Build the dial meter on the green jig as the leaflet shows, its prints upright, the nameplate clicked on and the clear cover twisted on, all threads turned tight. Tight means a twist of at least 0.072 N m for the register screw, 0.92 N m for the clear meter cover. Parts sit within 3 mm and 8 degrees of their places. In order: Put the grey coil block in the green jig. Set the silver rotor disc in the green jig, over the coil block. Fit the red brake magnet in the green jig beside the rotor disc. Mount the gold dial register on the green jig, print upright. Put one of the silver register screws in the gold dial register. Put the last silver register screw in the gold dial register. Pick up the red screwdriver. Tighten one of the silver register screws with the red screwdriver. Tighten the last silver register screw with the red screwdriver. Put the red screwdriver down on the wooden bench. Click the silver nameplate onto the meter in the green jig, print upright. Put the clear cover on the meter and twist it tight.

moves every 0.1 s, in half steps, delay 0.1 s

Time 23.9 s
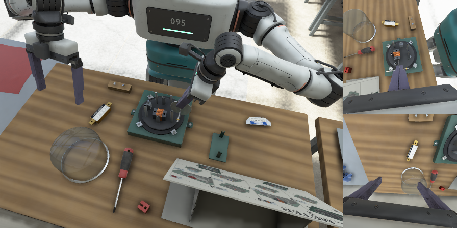C556 R418629351486592464593500463128e378599421 L503641356465593509525500597000e597605340

L422500543
L456516524
L485528506
L500526500
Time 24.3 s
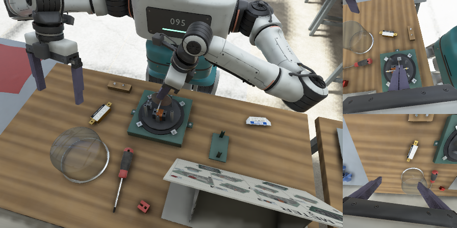C556 R418629351486592464593500463128e378599421 L492644362464593509525500597000e586605337

L503514500
L500506500
hold
hold
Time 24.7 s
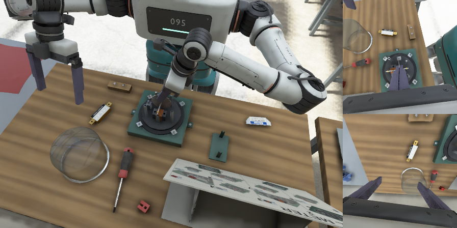C556 R418629351486592464593500463128e378599422 L493646362464593509525500597000e586606338

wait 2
L501502498496500502500
L501506498490500503500
L502508501488502503500
L500510500
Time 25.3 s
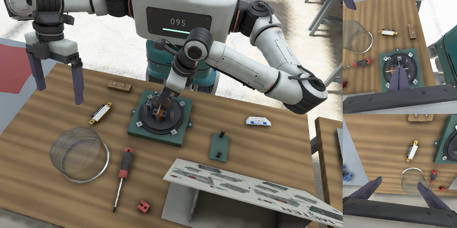C556 R418629351486592464593500463128e378599422 L493646362462593505525505597000e587606338

L500510500496500502500
L502506504
L502504504501500498500
L500506500504500498500
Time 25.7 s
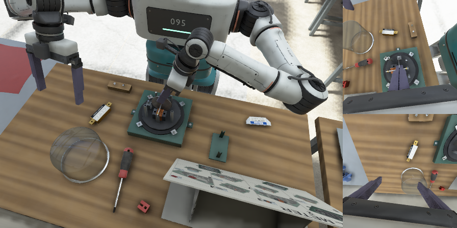C556 R418629351486592464593500463128e378599422 L493648362462592503525508596000e587607338

L498510499508500499500
L500510497511500499500
L500506497510500497500
hold
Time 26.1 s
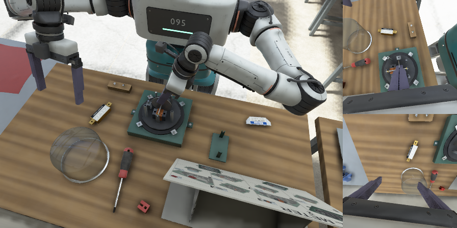C556 R418629351486592464593500463128e378599422 L493650362463592509525501597000e588609338

hold
hold
L500504500498500499522
hold
hold
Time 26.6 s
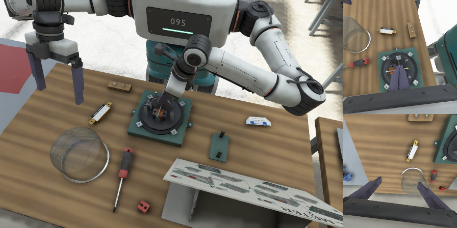C556 R418629351486592464593500463128e378599422 L493650362463593510525500597000e587609338

hold
L500500500
hold
hold
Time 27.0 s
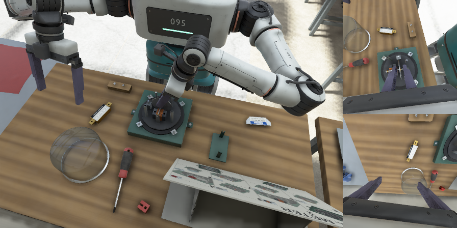C556 R418629351486592464593500463128e378599422 L493650362464593509526500597022e587609338

hold
R513504487502494501460 L500480500500498500500
R528510471503486500460 L504458498501494498500
R547520448506474499460 L522452485502474494500
R564526429506464499500 L544456471503454490500
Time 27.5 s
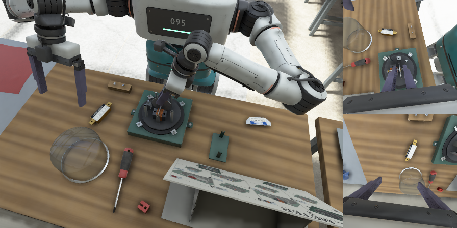C556 R422630347489593465595500470118e380600414 L494644361464593508521499598022e587604338

R577528416504460498460 L565468460503446487500
R580530413504458498462 L577480454502446488500
R580530413501456498500 L581486452502446491500
R580532413500456497500 L583488451501444493500
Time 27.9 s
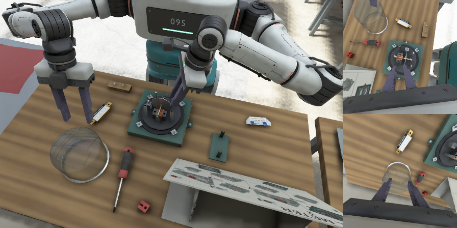C556 R438637329500595468600500500050e389602396 L508638352471596497481498598022e599598341

R578530411498456499500 L583488451499444492500e563480530
R578530411497458498500 L583486451498446493500
R579530410495458496500 L583486451497446495500
R581530411495456496500 L583486451494446498500
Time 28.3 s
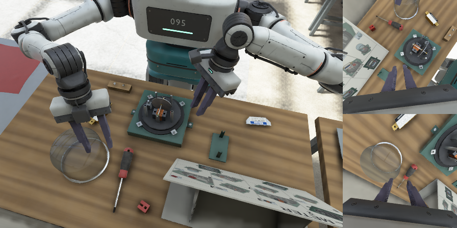C556 R455644310512595470595498532050e402605381 L526635341479597485442500582022e613595349

R581528411495456496500 L583486451494446501500
R578528411492458497500 L583486451494446501500
R578528411491458495500 L583486451493446502500
R576530414489458494500 L583486451490446503500
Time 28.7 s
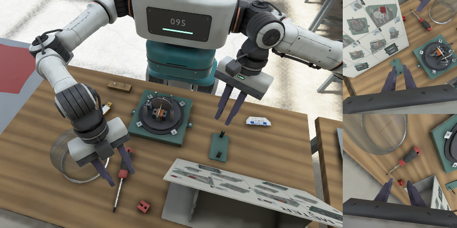C556 R473650291524593473579497561050e421607369 L544632331487596474414502551022e624596357

R563530427488464496500 L579486453490448503500
R548530446490470497500 L572486458491452505500
R525530469494482498500 L555488467492464504500
R507528488496492499500 L539492477493474502500
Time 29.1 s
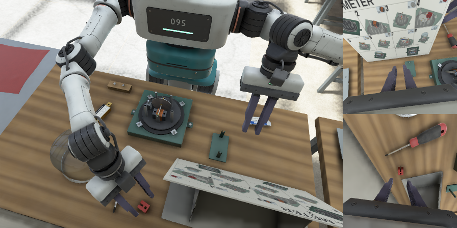C556 R485657277533591475561499579050e439607364 L561629321495593464401501516022e631597365

R500522497 L521496486496484502500
R498512499 L511498493497492500500
L507500498
L503500500
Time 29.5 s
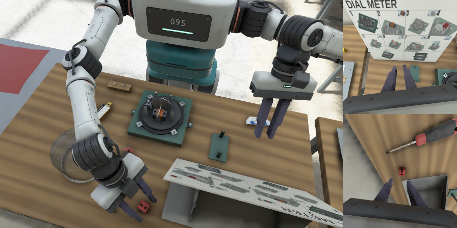C556 R486661276534591475560500580050e438609364 L565628318498592462400500506022e632597366

hold
hold
hold
R500510503500492500500
R501522506500486500500
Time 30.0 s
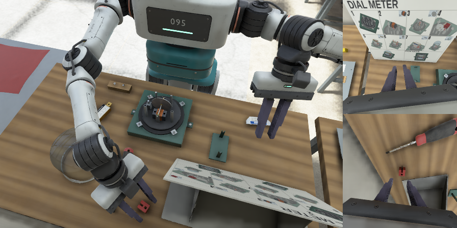C556 R486661276534591475559500581050e438609364 L565628318498592461400500506022e632597366

R502536507500488500500
R502540504500492500500
R502534501
R502524501
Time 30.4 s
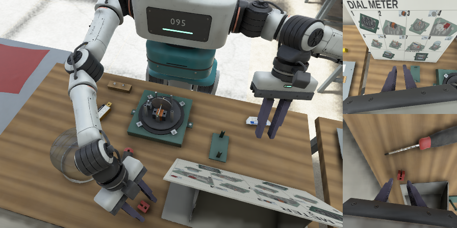C556 R486669278536591478552500585050e439613364 L565628318498592461400500506022e632597366

R500514500
R498508499
hold
hold
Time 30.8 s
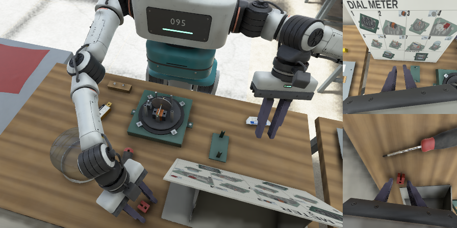C556 R486671278536591478552500585050e440614364 L565628318498592461400500506022e632597366

R500500500500500500460
R500500500500500500460
R500500500500500500460
R500500500500500500460
R500500500500500500477
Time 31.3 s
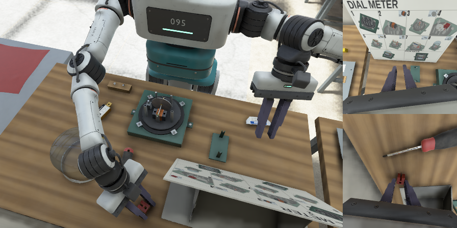C556 R486671278536591478552500585023e440614364 L565628318498592461400500506022e632597366

hold
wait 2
R500480500501504498500
R499458502506510499500
R496432505516532502500
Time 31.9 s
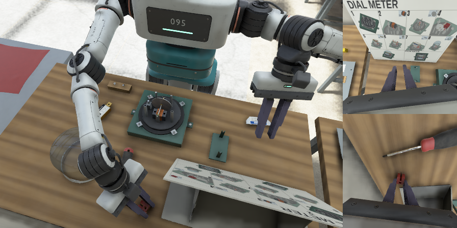C556 R486669277536591478554499584023e440612364 L565628318498592461400500506022e632597366

R497416510526556506500
R495422532528568507500
R494442559527572508500
R491462579524572509500
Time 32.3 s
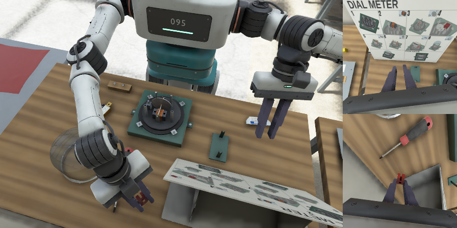C556 R485653283524596482584489554023e440602363 L566628318498592461400500506022e632597366

R492472593524572509500
R495478603521574509500
R494478607517574511500
R494478607516576512500e470476512
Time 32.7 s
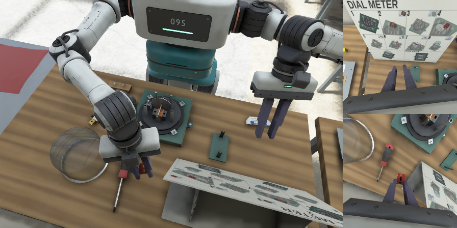C556 R484647303508599487600492500023e429600366 L565628318498592461400500506022e632597366

R494476607513576513500e476446514 Le503496502
R494476607510576516500e482418519
R494476607508576516500e493408522
R494476607505578517500e499410527
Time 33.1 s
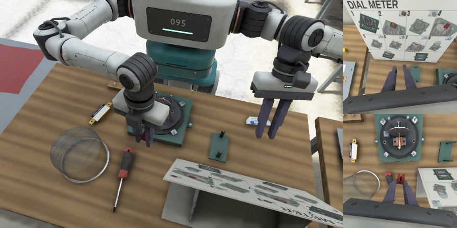C556 R482641326492600494584503446023e425584370 L565628318498592461400500506022e632596366

R494476607501576518500e508414529
R494474607497576520500e516416531
R494474607495576522500e525412536
R496482602493574522500e541404545
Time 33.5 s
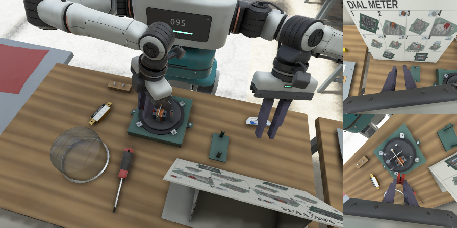C556 R481636349476597501540510409023e428565377 L565628318498592461400500506022e632596366

R496496592490572523500e558398556
R497524562488566521500e575416550
R498548529488558518500e588442534
R497552508492538514500e575468518
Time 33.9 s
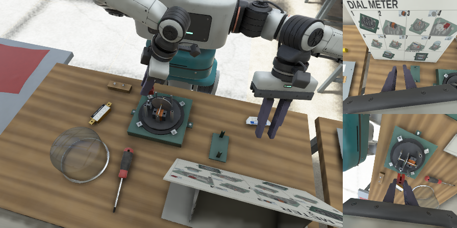C556 R480638365462592508488504401023e443548387 L565628318498592461400500506022e632596366

R500540500495518506500e550484511
R500524500e526494506
R500512500
R500506500500500500500
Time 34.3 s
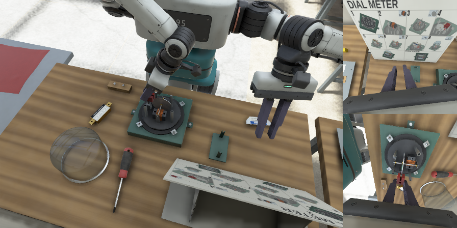C556 R479646365459591511475500403023e450546389 L565628318498592461400500506022e632596366

hold
hold
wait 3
R502504501
R502506501500498500500
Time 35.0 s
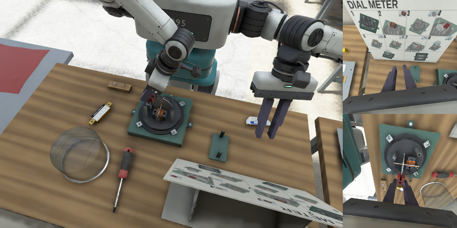C556 R479646365459591511475500403023e451546388 L565628318498592461400500506022e632596366

R500508500
R500510500
R500510500
R500510500
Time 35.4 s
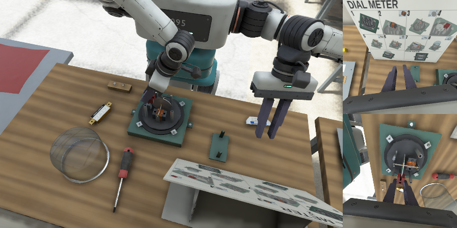C556 R480649365459591510476500403023e451547387 L565628318498592461400500506022e632596366

R500510500
R500510500
R500508500
R500508500
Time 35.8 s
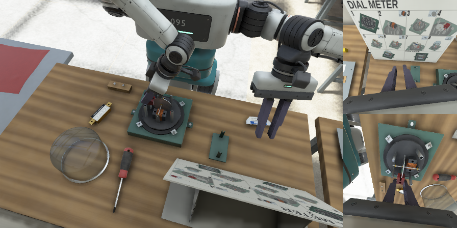C556 R480651365459591510476500403023e452547387 L565628318498592461400500506022e632596366

R500510500
R500510500
R500510500
R500508500
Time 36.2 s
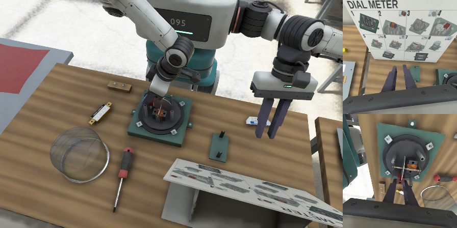C556 R479653365459591510476500403023e453548386 L565628318498592461400500506022e632596366

hold
hold
R500500500
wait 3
R500500500500500500510
R500500500500500500507
hold
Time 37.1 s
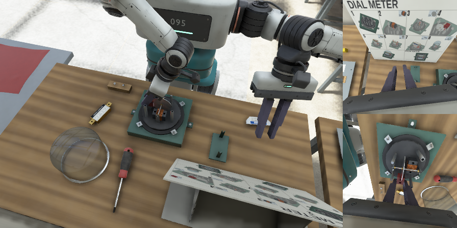C556 R479653365459591510476500403023e452548386 L565628318498592461400500506022e632596366

hold
hold
hold
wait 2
R500484500
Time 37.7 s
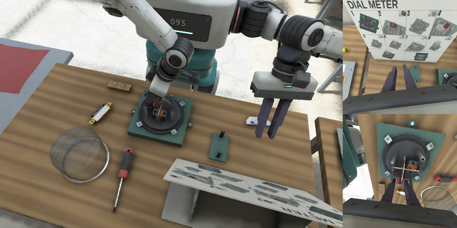C556 R479653365459591510476500403030e452548386 L565628318498592461400500506022e632596366

R501464498501496498500
R503446500507476491500
R503436500514454483500
R496438499516438477500
